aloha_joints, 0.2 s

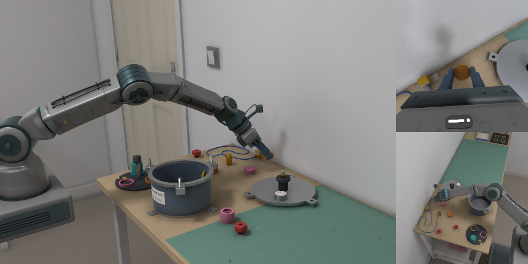R joints 26 65 33 61 105 -34 62, 844 -186 61, 57 -29 -76, -46 -89 0, 39. Torso joints 487. Camera -119 -1379 645, 48 82 -31, 86 -51 -5
[0.455, 1.139, 0.583, 1.072, 1.838, -0.594, 1.090, 0.35, 0.487]

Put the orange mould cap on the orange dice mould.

[0.517, 0.991, 0.576, 1.335, 1.784, -0.494, 1.155, 0.32, 0.487]
